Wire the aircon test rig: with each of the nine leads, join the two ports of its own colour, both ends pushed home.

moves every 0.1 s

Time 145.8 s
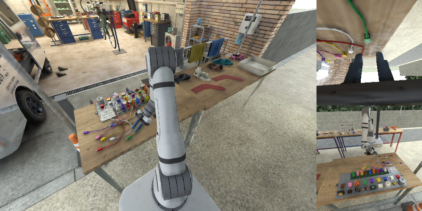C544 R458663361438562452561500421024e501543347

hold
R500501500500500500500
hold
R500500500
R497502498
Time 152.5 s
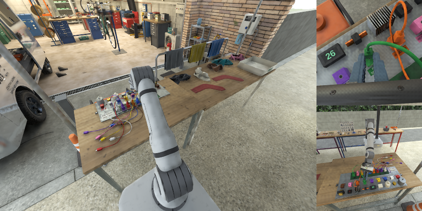C544 R455662473499579561600500503013e483567362

R500502497
R500503499
R500504500
R501506500
R500510499
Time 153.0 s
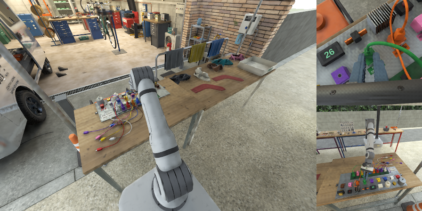C544 R455664473499579562600500503013e482567363

R500515499
R500520500
R500524500
R500522500
R500520499
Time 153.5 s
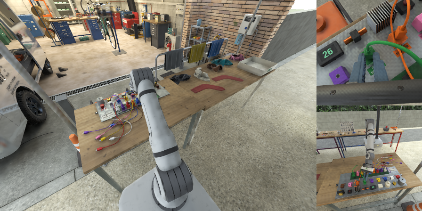C543 R454666474498577564600500503013e481569365

hold
R500519499
R500514499
R500508499
R500503499
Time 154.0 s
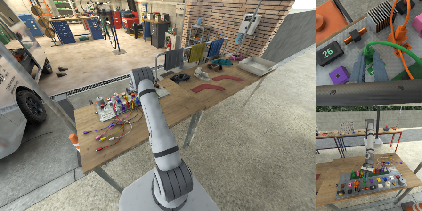C544 R455666473498578563600500503013e482568363

R500499499
R500498499
hold
hold
R500498499500500500512
hold
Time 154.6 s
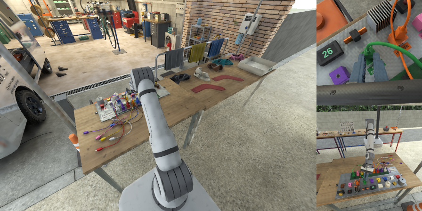C544 R455666473498579561600500503013e482568363

hold
hold
hold
hold
R501496496
R501487491
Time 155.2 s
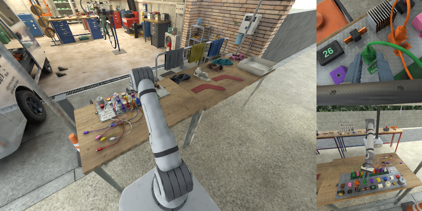C544 R455665472499579561600500503025e482567362

R501476485
R501466482
R502458481497502502500
R502450481492506505500
R500447479487509508500
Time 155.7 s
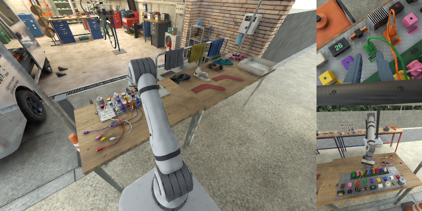C544 R455647464498581558600503499025e485553353

R498448476485510509500
R495454467484509510500
R492463455484509510500
R489472444484510510500
R487478436483510510500
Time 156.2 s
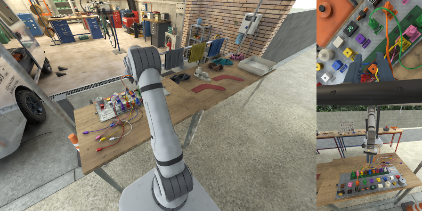C544 R452627445491592538596517480025e488540341

R486496438483510510500
R485504440483510509500
R486504438484510509500
R486503438484510509500
R486505439484510510500
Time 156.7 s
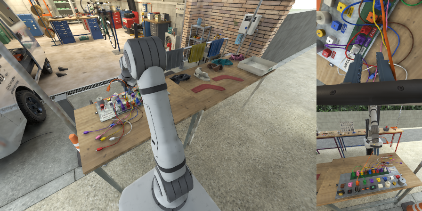C544 R444626414480597515587525458025e491531328

R485505439484510510500
R485503439485510509500
R485503439485510509500
R485504440485510509500
R485504440485510510500
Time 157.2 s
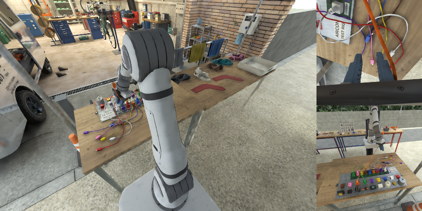C544 R436628384464593495574525437025e493525315

R485505441485510510500
R485509442485510509500
R484516445484510509500
R483523448485510509500
R483531453485509510500
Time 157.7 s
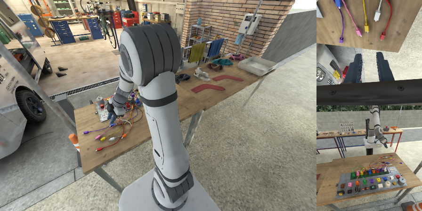C544 R427634355447582480557517420025e494522308

R484538460485509509500
R486542469485509509500
R487544478487509508500
R489541485489508508500
R491536490490507506500
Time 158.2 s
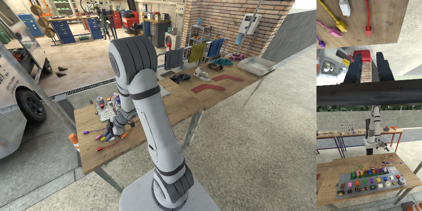C544 R419655340431567472542505409025e482531323

R494529495492505505500
R496522497
R498514499499501501500
R499506499
hold
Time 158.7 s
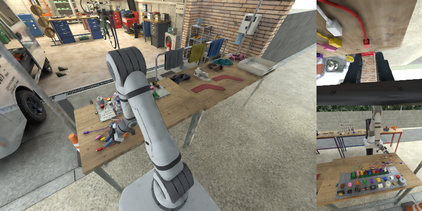C544 R417665339427561471537500407025e476539333

hold
R493503498
R486508496
R479512494500501500500
R478513494
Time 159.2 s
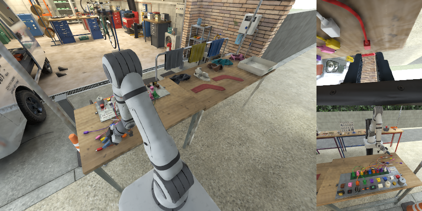C544 R412668337427561471537500407025e471542333

R481513495
R485513496
R490511497
R494508498
R497504499
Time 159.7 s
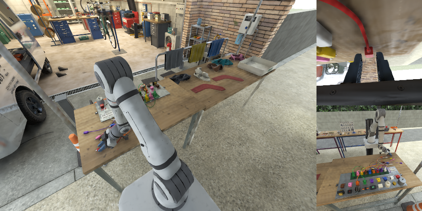C544 R405674335426561471536500407025e464547335

R499501499
hold
R501499500500500499476
hold
R500500500
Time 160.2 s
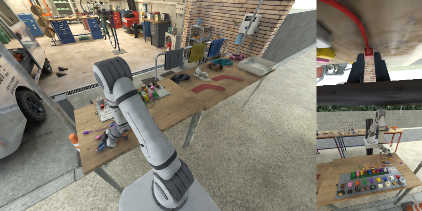C544 R405674335427562471536500407014e464547334

hold
hold
hold
R499491500
R499480502501500500500
R499468504505497497500
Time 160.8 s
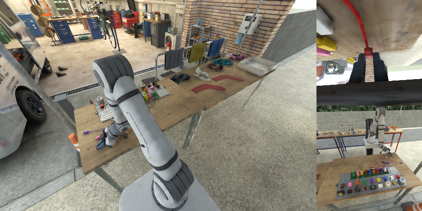C544 R405669336427562472537501407013e466544332

R499461507510494494500
R496455512513491492500
R495453516514490491500
R493454522515490491500
R491457527515490491500
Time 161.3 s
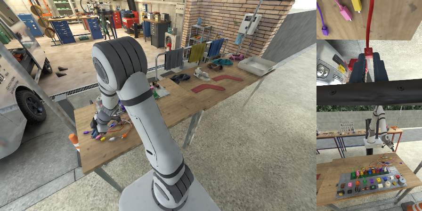C544 R402646343442578478552515416013e478529315

R490461533515490491500
R488465538515490490500
R487471543515489490500
R486477547515489490500
R486484550515490490500
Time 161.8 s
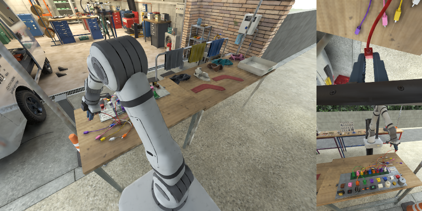C544 R397631364460591491570524432013e478528313

R486487551515490491500
R485491552515490491500
R485494553515490491500
R484497553516490490500
R484497553516489490500
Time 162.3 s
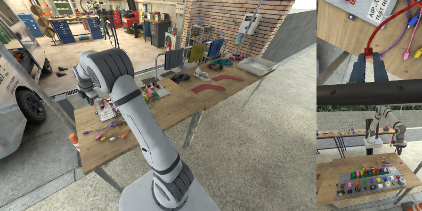C544 R389627391477597510584525453013e468537323

R484496553516489491500
R485497554515490491500
R485498554515490491500
R484502553515490490500
R485511551516489490500
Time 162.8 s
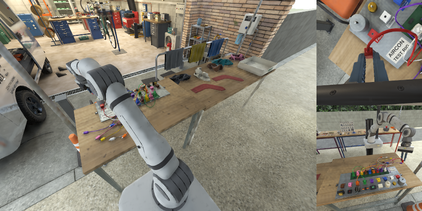C544 R382627418490594532595519475013e456553335

R487522546516489490500
R491536534516489491500
R495545521515489491500
R500548507514490491500
R502546499513491492500
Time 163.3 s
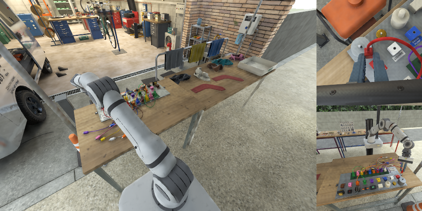C544 R380646431497584554600506496013e448567340

R503541495511492493500
R503535495507494495500
R503526496504497498500
R502519497
R501510498500500500500
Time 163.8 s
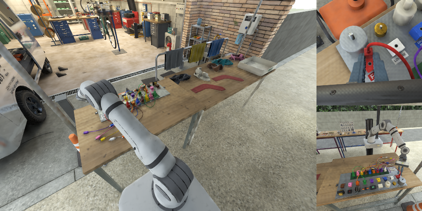C544 R381660430498579562600501503013e445570339

hold
hold
hold
hold
R500502495
R500503490
